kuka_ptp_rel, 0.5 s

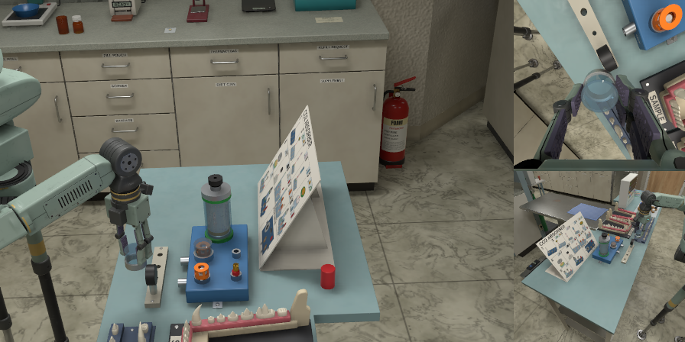R joints 61 107 -63 124 -60 102 -21, 564 37 157, -1 0 -100, 100 3 -1, 44. Torso joints 613. Base. Camera 1444 -910 1090, -43 75 -50, 87 49 -3

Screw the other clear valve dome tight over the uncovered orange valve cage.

PTP_REL {A1 -15.17, A2 -0.50, A3 -7.19, A4 -12.75, A5 -7.21, A6 0.11, A7 -36.67}
GRIP(40.5)
SET_torso({t1 -1.9})
